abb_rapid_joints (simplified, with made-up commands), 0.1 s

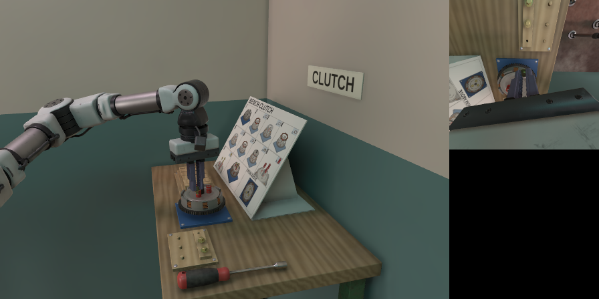R joints -53 103 77 104 74 99 43, 716 -6 123, 0 0 -100, -99 12 0, 9. Torso joints 571. Base. Camera 345 -682 464, 53 79 -31, 82 -57 -2
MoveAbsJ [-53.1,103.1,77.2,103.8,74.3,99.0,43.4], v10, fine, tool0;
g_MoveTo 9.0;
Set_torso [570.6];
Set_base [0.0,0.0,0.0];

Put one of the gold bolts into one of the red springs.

MoveAbsJ [-55.3,104.0,77.8,96.4,74.8,100.2,42.8], v400, fine, tool0;
g_MoveTo 0.0;
Set_base [0.1,0.2,0.0];
